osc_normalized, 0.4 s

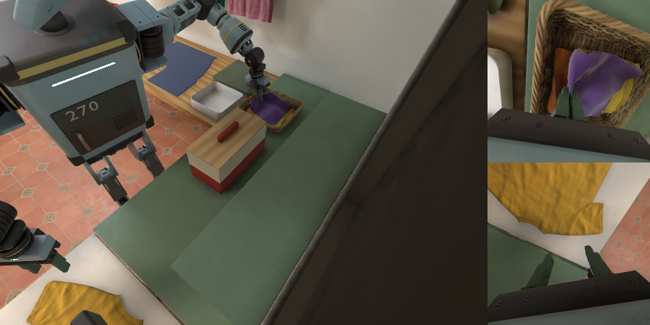R 416 -331 183, 7 -5 -100, -67 -74 -1, 61. L 203 662 66, 21 3 -98, 97 14 22, 3. Base. Camera 872 -122 817, -44 45 -78, 70 71 1

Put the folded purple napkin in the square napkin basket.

[0.000, 0.000, 0.000, 0.000, 0.000, 0.000, -0.10, -0.007, 0.000, -0.019, 0.000, 0.000, 0.000, 0.89, 0.000, 0.000, 0.000]
